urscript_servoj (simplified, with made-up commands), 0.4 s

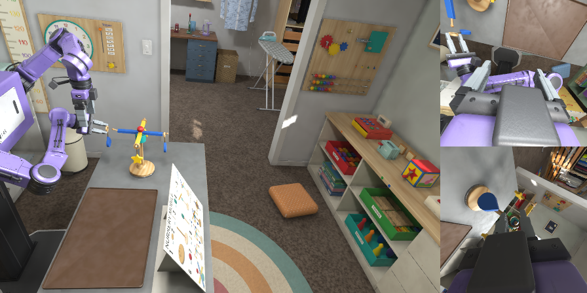R joints 58 5 95 112 -20 93 96, 405 187 258, 70 49 -52, 4 70 71, 28. L joints 131 7 76 81 97 109 -146, 418 -51 453, 0 0 -100, 0 -100 0, 94. Torso joints 816. Base. Camera 745 -1009 992, 17 81 -56, 98 -13 12
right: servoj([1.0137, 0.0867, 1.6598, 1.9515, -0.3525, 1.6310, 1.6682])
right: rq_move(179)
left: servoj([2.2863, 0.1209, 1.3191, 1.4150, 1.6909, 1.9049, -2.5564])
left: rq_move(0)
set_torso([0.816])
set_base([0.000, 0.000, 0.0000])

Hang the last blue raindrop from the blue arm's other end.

right: servoj([1.0049, 0.1014, 1.7162, 1.8842, -0.2628, 1.5301, 1.6393])
right: rq_move(254)
set_base([0.000, 0.000, 0.0005])
